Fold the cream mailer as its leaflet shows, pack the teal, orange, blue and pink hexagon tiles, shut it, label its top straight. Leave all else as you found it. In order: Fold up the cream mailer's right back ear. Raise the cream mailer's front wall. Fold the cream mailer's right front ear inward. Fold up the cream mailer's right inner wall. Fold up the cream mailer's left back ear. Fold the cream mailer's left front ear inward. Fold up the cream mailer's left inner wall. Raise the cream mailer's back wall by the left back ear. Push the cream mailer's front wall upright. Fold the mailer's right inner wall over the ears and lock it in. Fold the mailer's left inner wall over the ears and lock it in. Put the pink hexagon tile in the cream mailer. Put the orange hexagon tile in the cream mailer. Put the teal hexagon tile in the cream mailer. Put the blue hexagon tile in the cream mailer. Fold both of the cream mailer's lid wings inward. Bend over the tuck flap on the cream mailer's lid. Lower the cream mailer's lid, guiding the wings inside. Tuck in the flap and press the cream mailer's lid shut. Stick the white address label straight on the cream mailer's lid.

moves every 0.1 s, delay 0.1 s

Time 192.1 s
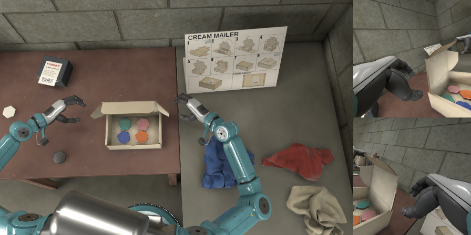C571 R497796364437575521467450580047t515516624i521577626m504578626e561786268 L400796362566573514467546418047t515484624i521422625m504422625e322769274

R483507517488505512500 L517508515493487491500
R488504510492503508500 L511504509496492494500
L505500502
R500500500500501500500
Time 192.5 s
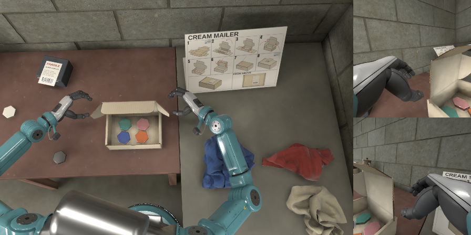C571 R492798370427567514478459588050t515514624i521579626m504579626e554788275 L405798368572567518483542411049t515485624i521421625m504421625e325770280

hold
hold
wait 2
R500500499
R500499499
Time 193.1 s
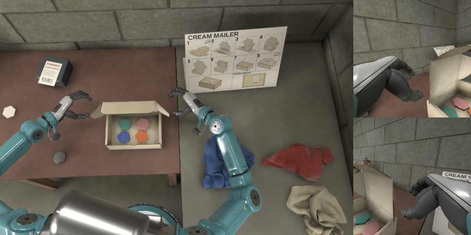C571 R492798370428568515479458588050t515514624i521579626m504579626e554788275 L405798368572567518483542411049t515485624i521421625m504421625e325769280

hold
hold
hold
R487500499499500500500 L512500501
